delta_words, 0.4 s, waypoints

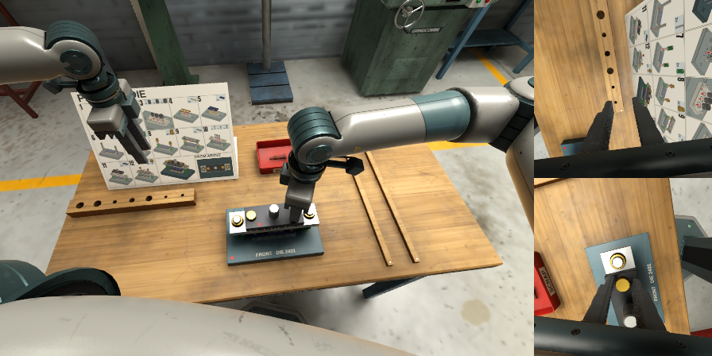R 72 539 267, 0 100 0, -27 0 -96, 32. L -312 474 394, 0 100 0, -12 0 99, 34. Base. Head 12 56. Camera 681, 0 83 56, 100 0 0

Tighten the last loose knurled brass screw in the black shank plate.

R right 1 ccw 61 L right 0 tipaway 0 B500500500
